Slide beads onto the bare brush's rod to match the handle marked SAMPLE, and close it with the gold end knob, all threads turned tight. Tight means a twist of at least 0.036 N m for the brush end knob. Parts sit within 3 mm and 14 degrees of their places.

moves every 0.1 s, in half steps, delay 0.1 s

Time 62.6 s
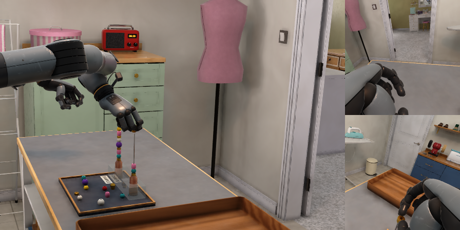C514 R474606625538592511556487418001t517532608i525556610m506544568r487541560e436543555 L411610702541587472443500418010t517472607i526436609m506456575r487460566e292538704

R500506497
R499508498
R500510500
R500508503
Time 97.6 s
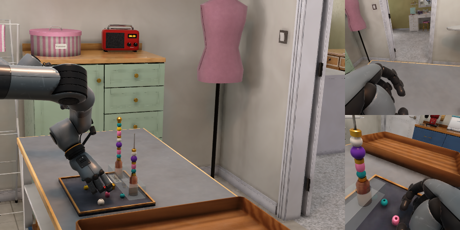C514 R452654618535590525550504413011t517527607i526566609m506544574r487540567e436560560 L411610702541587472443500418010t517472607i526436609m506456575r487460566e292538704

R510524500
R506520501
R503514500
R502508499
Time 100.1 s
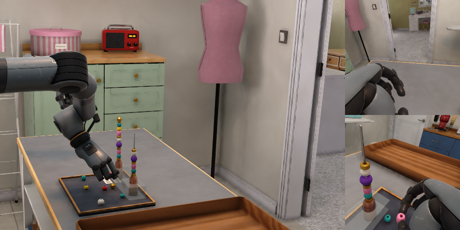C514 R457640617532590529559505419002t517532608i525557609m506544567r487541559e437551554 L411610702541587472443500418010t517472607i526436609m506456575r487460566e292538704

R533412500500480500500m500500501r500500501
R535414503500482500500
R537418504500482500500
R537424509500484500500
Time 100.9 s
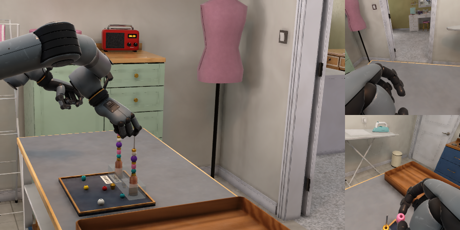C514 R470608620525590535576505435002t517531608i525556609m506544568r487541560e434532538 L411610702541587472443500418010t517472607i526436609m506456575r487460566e292538704

R508494507
hold
hold
hold
R505504509502500496500
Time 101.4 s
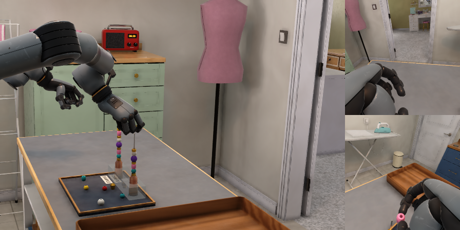C514 R472606621524590535576505435002t517531608i525556609m506544568r487541560e434532539 L411610702541587472443500418010t517472607i526436609m506456575r487460566e292538704

R511504517503500495500
R510504515
R506504508502500499500
R501504502
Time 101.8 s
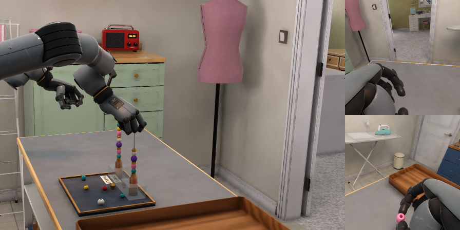C514 R474606624526589537576504435002t517531608i525556609m506544568r487541560e435533541 L411610702541587472443500418010t517472607i526436609m506456575r487460566e292538704

R500506500
R500508500
R500508500
R500508500
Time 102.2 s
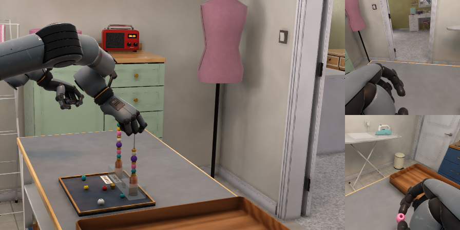C514 R474607624527589537576504436002t517531608i525556609m506544568r487541560e435533541 L411610702541587472443500418010t517472607i526436609m506456575r487460566e292538704

R500508500
R499506498
hold
hold
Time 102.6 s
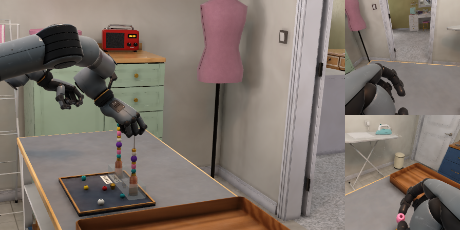C514 R474609624527589537576504435002t517531608i525556609m506544568r487541560e435534542 L411610702541587472443500418010t517472607i526436609m506456575r487460566e292538704

hold
hold
hold
R500510500
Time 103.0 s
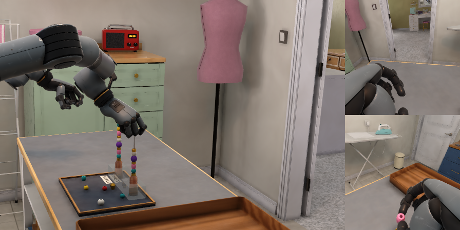C514 R474609624527589537576504435002t517531608i525556609m506544568r487541560e435534542 L411610702541587472443500418010t517472607i526436609m506456575r487460566e292538704

R500522500
R500538500e503510513
R501548502
R501542502
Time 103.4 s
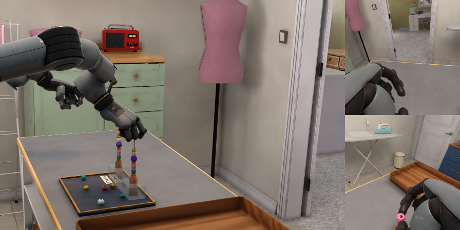C514 R474613624527589537576504435002t517531608i525556609m506544568r487541560e435535543 L411610702541587472443500418010t517472607i526436609m506456575r487460566e292538704

R498528501t500502499i500498499m500500501r500500501
R499514498t500501500i500499500
R499506498t500499500i500501500m500500499r500500499
Rm500500499r500500499
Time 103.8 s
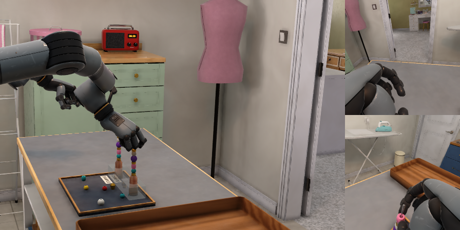C514 R474620625527589537576504435002t517531608i525556609m506544568r487541561e436538545 L412610702541587472443500418010t517472607i526436609m506456575r487460566e292538704

Rt500498500i500502500
Rt500497500i500503500
Rt500494501i501508500m500500501r500500501
Rt501495500i501508499m500500504r500499504
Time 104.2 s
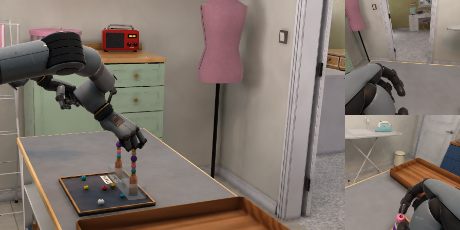C514 R474620625527589537576504435005t517529608i525559610m506544567r487541560e436538545 L411610702541587472443500418010t517472607i526436609m506456575r487460566e292538704

Rt500498500m500500506r500499505
Rt500501499r500499505
Rm500500504
Rr500500502
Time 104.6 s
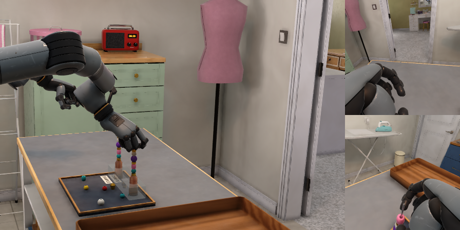C514 R474620625527589537576504435013t517525608i526566609m506544573r487540565e436538545 L411610702541587472443500418010t517472607i526436609m506456575r487460566e292538704

hold
R493500495
R484502487500498500500
R469508484500494500500
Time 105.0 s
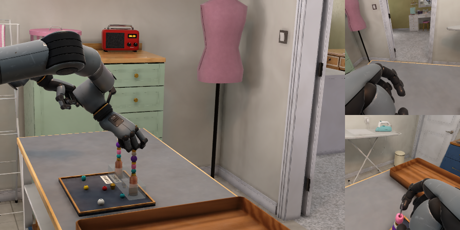C514 R473620624527589537576504436012t517526607i526567609m506544575r487540566e436538545 L412610702541587472443500418010t517472607i526436609m506456575r487460566e292538704

R454514483500492500500
R437526488498490501500t501503499i500498499m500500499r500500499
R428538496498486501500t501500500i500500501m500500501r500500501
R423546505498482501500t500502500i500498500m500500499r500500499
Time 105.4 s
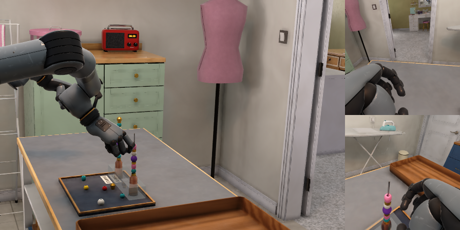C514 R461624621523589539581504441011t517527607i526566608m506544574r487540566e436537542 L411610702541587472443500418010t517472607i526436609m506456575r487460566e292538704

R423552510498482501500t500499501i500500501m500500501r500500501
R424556514498480501500
R430560518498480501500
R437564520498482501500
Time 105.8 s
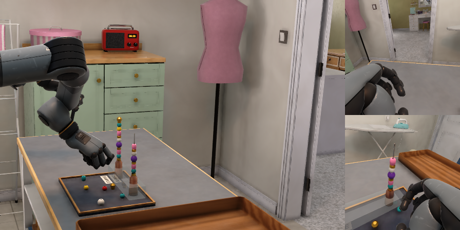C514 R445635623517590541589504454011t518527608i526565609m506544575r487540567e437542547 L411610702541587472443500418010t517472607i526436609m506456575r487460566e292538704

R443564522498484501500
R461560521498488501500
R478552520498490501500
R492538516
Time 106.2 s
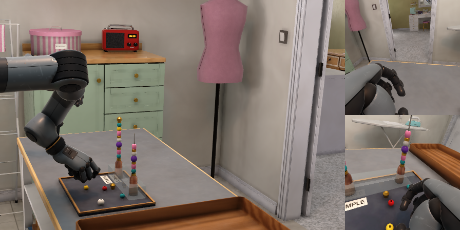C514 R434649628512591541593504463011t518527608i526565609m506544575r487540567e437551556 L411610702541587472443500418010t517472607i526436609m506456575r487460566e292538704

R499524508501498502500
R501512502
R502504499
hold
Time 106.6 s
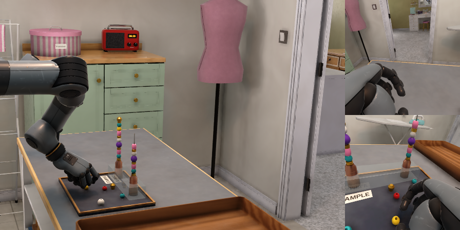C514 R433653629511590541594505465011t518527608i526565609m506544575r487540567e436555559 L411610702541587472443500418010t517472607i526436609m506456575r487460566e292538704

hold
hold
R505510503
R511518504
R511524507
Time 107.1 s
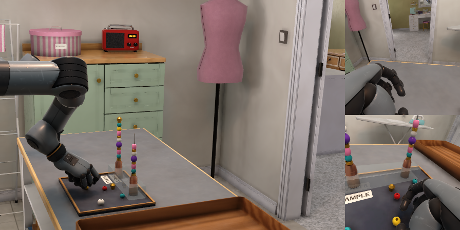C514 R434654630511590541594505465011t518527608i526565609m506544575r487540567e436555559 L411610702541587472443500418010t517472607i526436609m506456575r487460566e292538704

R506524508
R502520506
R502514503
R500508500
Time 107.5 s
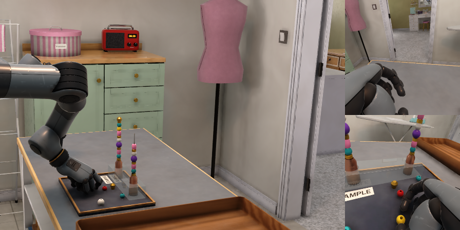C514 R436659631511591541594505465011t518527608i526565609m506544575r487540567e436559561 L411610702541587472443500418010t517472607i526436609m506456575r487460566e292538704

hold
hold
Rt500503500i500497500
Rt500505500i500495500
Ri500495500
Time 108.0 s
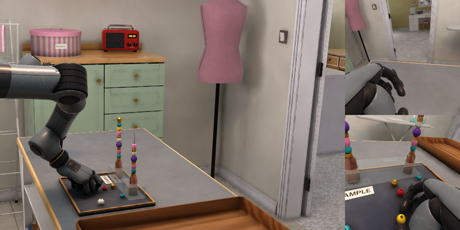C514 R436659631511590541594505465009t518528608i526564609m506544575r487540567e436559561 L411610702541587472443500418010t517472607i526436609m506456575r487460566e292538704

Ri500495500
Ri500495500
Rt500501500i500495500
Rt500498499i500499499
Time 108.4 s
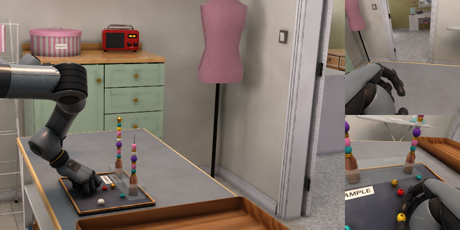C514 R436659631511590541594505465003t518531608i525558610m506544575r487540567e436559561 L411610702541587472443500418010t517472607i526436609m506456575r487460566e292538704

Rt500501498i500498498m500500498r500500498
Rm500500497r500500497
Rt501504499i500497499
R500498500m500500497r500500497
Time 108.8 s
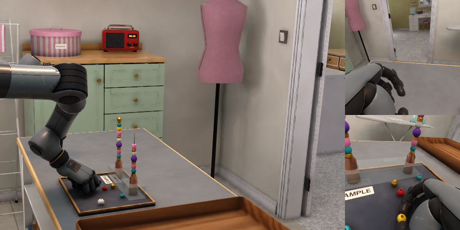C514 R436659631511590541594505465003t517531607i525557608m506544573r487540565e436559561 L411610702541587472443500418010t517472607i526436609m506456575r487460566e292538704

R502490499m500500497r500500497
R503480495t500503499i500497499m500500497r500500497
R513462487499502498500t500504499i500496499m500500497r500500497
R524444481499504498500m500500497r500501498
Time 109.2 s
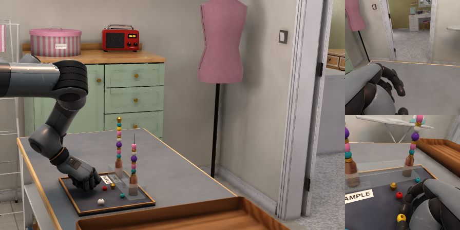C514 R436656630511591541594505465002t517532607i525556609m506544570r487540561e436557560 L411610702541587472443500418010t517472607i526436609m506456575r487460566e292538704

R535430477500506500500m500500497r500501498
R549424471500508500500e502436448
R558420470500508500500
R560420473500508500500
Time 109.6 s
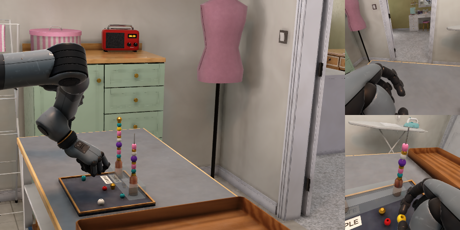C514 R445640625514590541592504460001t517532607i525556609m506544566r487541559e437546551 L411610702541587472443500418010t517472607i526436609m506456575r487460566e292538704

R563420476500510500500
R565420476498510501500
R566422481498508501500
R567426488500508500500
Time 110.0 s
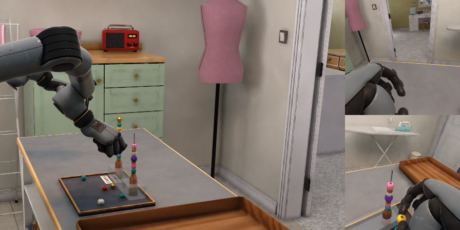C514 R459622620516591539589504454001t517532607i525556609m506544566r487541559e435535538 L411610702541587472443500418010t517472607i526436609m506456575r487460566e292538703

R559436497500506500500
R547448504500504500500
R532464511
R518480514500502500500
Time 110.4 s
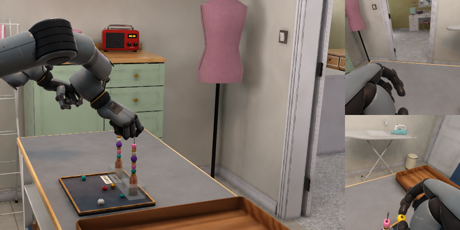C514 R471608620517591539587505451001t517532607i525556609m506544566r487541559e433530533 L411610702541587472443500418010t517472607i526436609m506456575r487460566e292538703

R509492508
hold
hold
hold
R503502510502500496500
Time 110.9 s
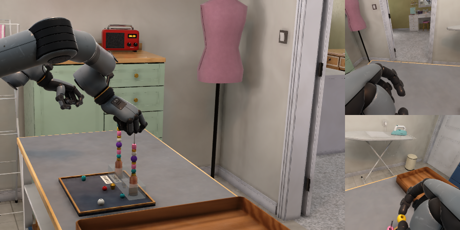C514 R473606621517591539587505450001t517532607i525556609m506544566r487541559e433530534 L411610702541587472443500418010t517472607i526436609m506456575r487460566e292538703

R507504522502500493500
R508504519
R503504510500500497500
R501504502
